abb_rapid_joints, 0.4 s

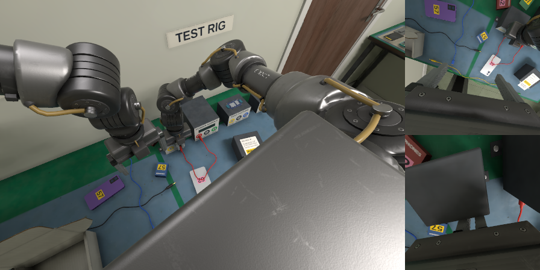R joints 72 24 -112 80 -60 -10 156, 493 -219 43, -4 -1 -100, -17 -99 1, 11. L joints 113 -12 -112 108 -58 14 -151, 379 -54 310, 0 0 -100, 0 -100 0, 110. Torso joints 888. Base. Camera 99 -42 771, 43 -34 -83, -62 -79 0
T_ROB_R: MoveAbsJ [71.6,23.9,-111.5,80.1,-60.4,-9.6,156.1], vmax, fine, tool0;
T_ROB_R: g_MoveTo 10.7;
T_ROB_L: MoveAbsJ [113.0,-11.8,-112.1,107.7,-57.8,13.7,-151.0], vmax, fine, tool0;
T_ROB_L: g_MoveTo 110.0;
Set_torso [888.1];
Set_base [0.0,0.0,0.0];

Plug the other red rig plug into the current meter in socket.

T_ROB_R: MoveAbsJ [71.1,25.4,-110.9,85.1,-61.1,-12.1,158.8], vmax, fine, tool0;
T_ROB_R: g_MoveTo 0.0;
T_ROB_L: MoveAbsJ [113.2,-11.9,-111.9,108.0,-57.9,13.6,-150.6], vmax, fine, tool0;
Set_base [-0.2,0.0,0.0];
